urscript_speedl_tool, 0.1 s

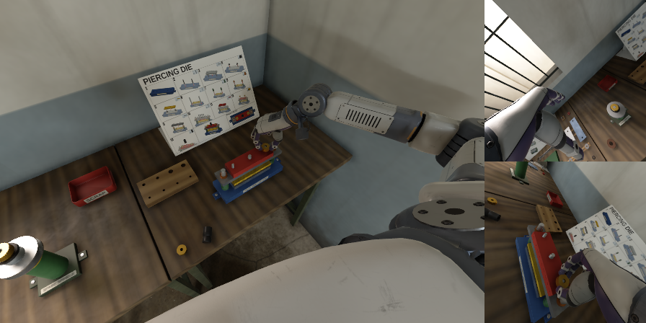R 77 524 454, -1 100 2, -97 -2 24, 20, tips 15 28 124, 24 62 125, 6 64 125, -10 40 63, -21 40 57. L -595 134 -3, 0 100 0, 41 0 -91, 96, tips 15 12 123, 21 -106 124, 4 -106 125, -13 -107 122, -28 -104 102. Base. Head -24 53. Camera 1514, 0 80 60, 100 0 0

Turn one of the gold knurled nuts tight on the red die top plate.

speedl(in_tool([0.002, 0.004, 0.000, -0.01, -0.02, 1.55]), a=5) # right
rq_move(242) # right
set_thumb([0.000, 0.000, 0.000]) # right
set_index([0.000, -0.010, 0.002]) # right
set_middle([0.000, 0.000, 0.000]) # right
set_ring([0.000, 0.000, -0.009]) # right
set_little([0.000, 0.000, 0.000]) # right
speedl(in_tool([0.000, 0.000, 0.000, 0.00, 0.00, 0.00]), a=5) # left
rq_move(0) # left
set_thumb([0.000, 0.000, 0.000]) # left
set_index([0.000, 0.000, 0.000]) # left
set_middle([0.000, 0.000, 0.000]) # left
set_ring([0.000, 0.000, 0.000]) # left
set_little([0.000, 0.000, 0.000]) # left
set_base([0.000, 0.000, 0.00])
set_head([0.00, 0.00])
